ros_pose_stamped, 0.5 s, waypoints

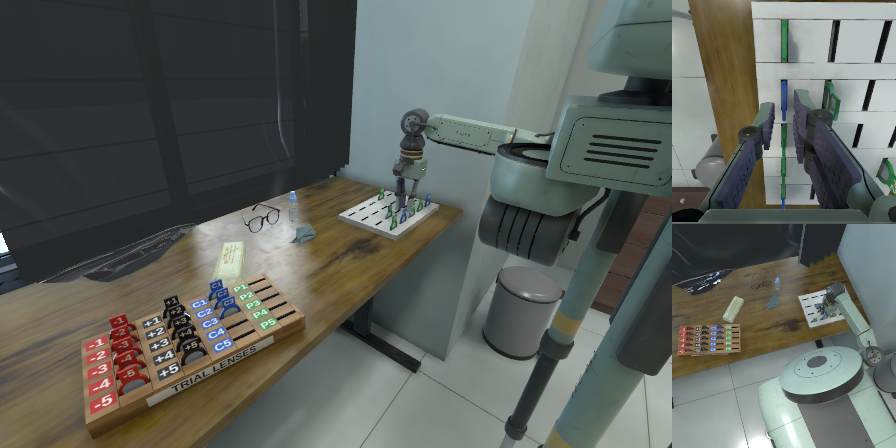R 546 -349 78, 0 0 -100, 99 -10 0, 18. Base. Camera 237 523 451, 49 -75 -44, -83 -55 2
pose: {position: {x: 0.5464, y: -0.3487, z: 0.0777}, orientation: {x: 0.742, y: 0.670, z: -0.001, w: 0.000}}
gripper: {position: 0.0180}
base: {forward: 0.0000, left: 0.0000, turn_left: 0.000}

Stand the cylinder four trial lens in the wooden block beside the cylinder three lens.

pose: {position: {x: 0.5461, y: -0.3490, z: 0.0637}, orientation: {x: 0.742, y: 0.670, z: -0.001, w: 0.001}}
gripper: {position: 0.0000}
